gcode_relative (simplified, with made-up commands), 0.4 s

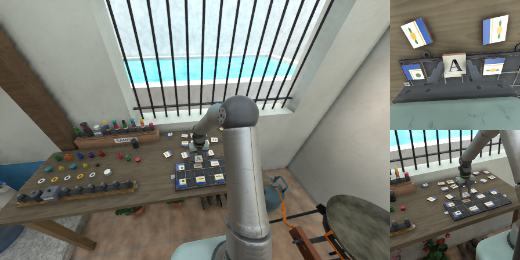R 542 39 48, 0 0 -100, 1 -100 0, 49. Camera 17 138 703, 77 -11 -63, -14 -99 0

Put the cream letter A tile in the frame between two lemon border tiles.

G91 G1 X-71.6 Y8.1 Z-9.3 A0.0 B0.0 C0.0 S38.1
